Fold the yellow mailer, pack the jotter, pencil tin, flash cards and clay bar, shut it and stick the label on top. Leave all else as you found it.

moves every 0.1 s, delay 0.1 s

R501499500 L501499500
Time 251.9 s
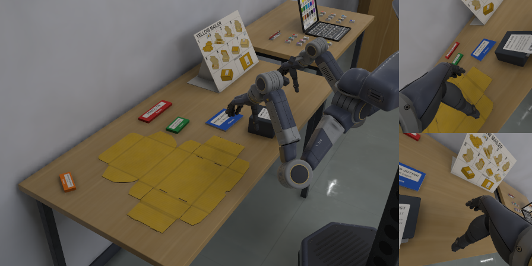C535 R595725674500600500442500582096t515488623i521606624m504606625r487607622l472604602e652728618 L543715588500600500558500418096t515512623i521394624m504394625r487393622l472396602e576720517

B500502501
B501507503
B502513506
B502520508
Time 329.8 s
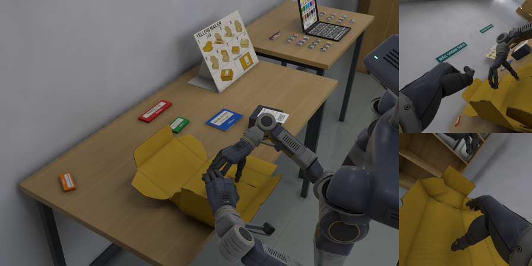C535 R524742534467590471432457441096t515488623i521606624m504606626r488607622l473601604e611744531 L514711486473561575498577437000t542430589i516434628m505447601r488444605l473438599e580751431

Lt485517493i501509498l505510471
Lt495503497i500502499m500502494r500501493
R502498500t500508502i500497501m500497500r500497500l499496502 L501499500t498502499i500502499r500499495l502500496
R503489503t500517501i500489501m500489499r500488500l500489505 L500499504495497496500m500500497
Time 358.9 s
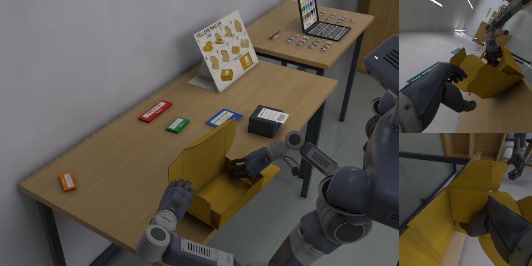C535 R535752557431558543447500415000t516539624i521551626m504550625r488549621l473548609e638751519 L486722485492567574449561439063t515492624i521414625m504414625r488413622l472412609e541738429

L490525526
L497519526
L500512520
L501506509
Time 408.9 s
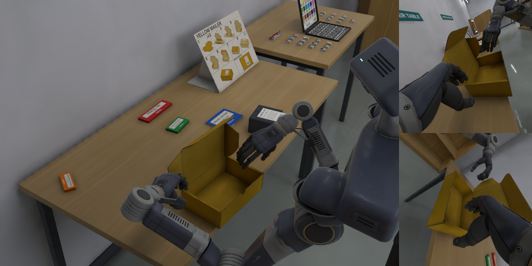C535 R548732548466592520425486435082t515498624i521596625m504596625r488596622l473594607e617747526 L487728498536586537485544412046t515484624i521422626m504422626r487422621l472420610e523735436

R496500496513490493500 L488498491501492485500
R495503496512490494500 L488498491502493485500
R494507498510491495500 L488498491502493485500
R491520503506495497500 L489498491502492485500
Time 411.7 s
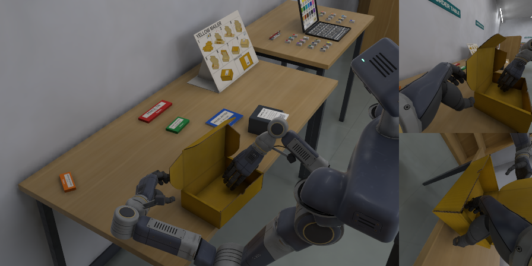C535 R537755552472589534438510423082t515498625i521596625m504596625r488596622l473594607e619748525 L479728507557562554525549416047t515484624i521422626m504422626r487422621l472420610e524735439

L521502491503496507500
L524503494503494508500i501501499
Rt501502500i501502500 L526502498503492510500
L525501502502490512500
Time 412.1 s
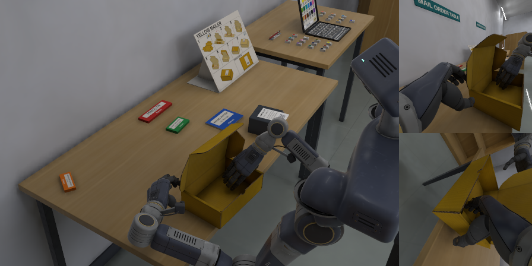C535 R537755552471590534438510422082t515498625i521596625m504596625r488597622l473594607e619747525 L487729503546566560526555420046t515484624i520422625m504422626r487422621l472420610e535743436

Rt500502500 L523499506501489513500
L520499509500488513500
L518499511499488513500i502499501
L516499512499488513500
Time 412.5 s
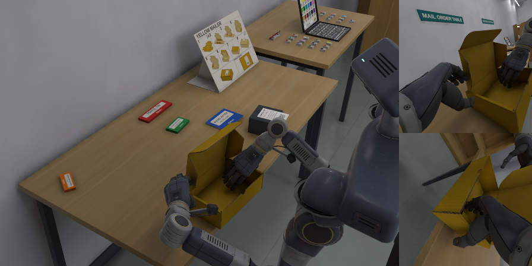C535 R537755552471590534438509422082t515498624i521595626m504596625r488596622l473594607e619747525 L496729505521571567528561426046t515484624i521424625m504422626r487422621l472420610e552749433

L513499513498487512500
Ri501504500 L511498513497487512500i501498501
Ri501504499 L510499513496486512500
L509499515496486511500i500498500
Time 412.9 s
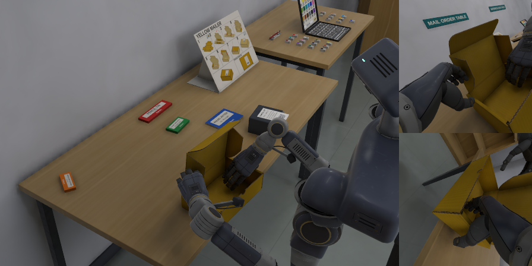C535 R537755552471590534438509422082t515498624i521595626m504596625r488596622l473594607e619747525 L501728510490576565532564430046t515484624i522423626m504422626r487422621l472420610e568751428

Rt501501501 L507499516496486511500
L506500516496486511500
L506501515496486511500
L505500515495486510500
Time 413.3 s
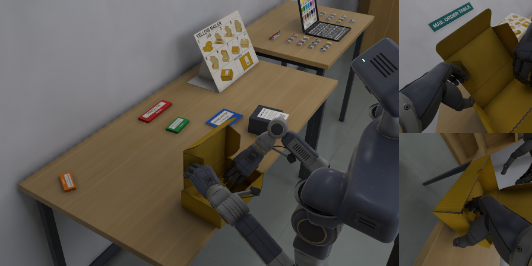C535 R537755552472589534437510423085t515496624i521597625m504596625r488596622l473594607e618747525 L503728516464576555536565433046t515484624i521423625m504422626r487422621l472420610e572751424

Ri501501500 L504500516495485510500i500498500
Rt501504501 L502501516495485510500
Ri501500500 L501501516495485509500
L500501516495485509500i501498500
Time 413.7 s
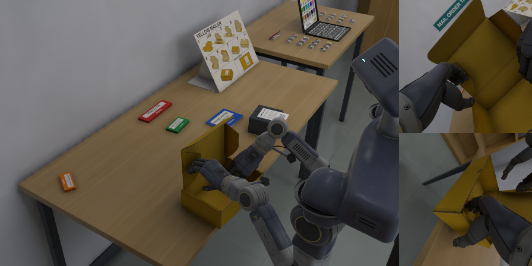C535 R537755552472589535437510423085t515497624i521597625m504596625r488596622l473594607e618747525 L503728520445573541541566437046t515484624i521423625m504422626r487422621l472420610e569751424

Rt502504500 L499501515494485509500
Ri501499500 L497501515494485509500
L495502514495486508500i500497500
Ri501499501 L496501511496490506500
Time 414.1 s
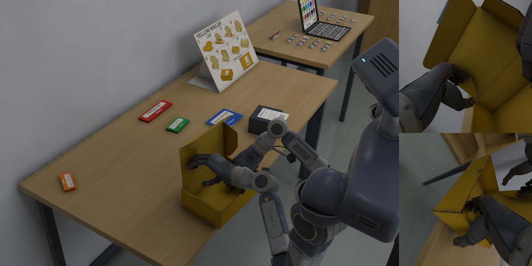C535 R537755552472590535437510423082t515499624i521597625m504596625r488596622l473594607e618747525 L502728526429567520546566441046t515484624i521423625m504422626r487422621l472420610e562750433

hold
Rt501501501i502499501
L499500500500500500500
Rt500501501 Li500497501
